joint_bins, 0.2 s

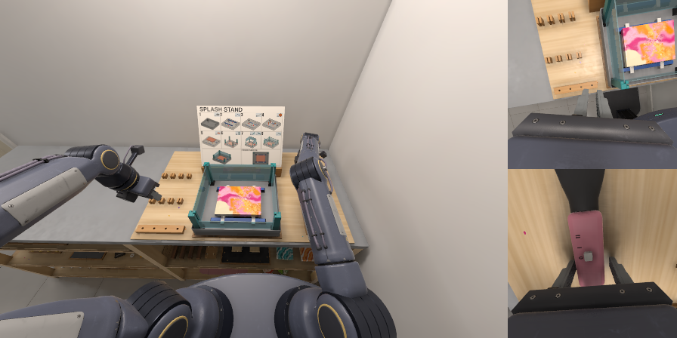R joints -10 80 -60 37 40 73 73, 676 -256 27, 0 0 -100, -100 1 0, 63. L joints -26 -9 -35 114 -22 58 -18, 367 328 261, 25 -7 -97, -26 -96 0, 14. Torso joints 576. Base. Head 0 47. Camera 53 1 730, 68 0 -73, 0 -100 0

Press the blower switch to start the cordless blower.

127 128 128 129 128 128 128 52 128 128 128 128 128 128 128 33 128 128 128 128 128 128
